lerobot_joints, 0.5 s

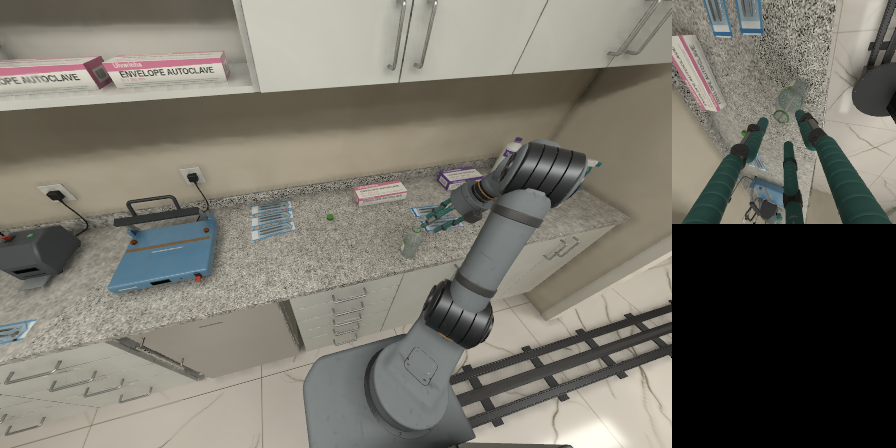R joints 59 -10 24 101 13 68 143, 481 -317 210, 34 29 -89, -67 -59 -45, 50. Torso joints 856. Camera 18 150 791, 67 -17 -72, -24 -97 0
{"j1.pos": 58.9, "j2.pos": -10.3, "j3.pos": 24.3, "j4.pos": 101.4, "j5.pos": 13.4, "j6.pos": 68.4, "j7.pos": 143.0, "grip.pos": 39, "t1.pos": 856.0}

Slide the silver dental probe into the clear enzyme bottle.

{"j1.pos": 63.5, "j2.pos": -8.8, "j3.pos": 22.9, "j4.pos": 95.1, "j5.pos": 6.7, "j6.pos": 80.3, "j7.pos": 138.4, "grip.pos": 62, "t1.pos": 855.9}
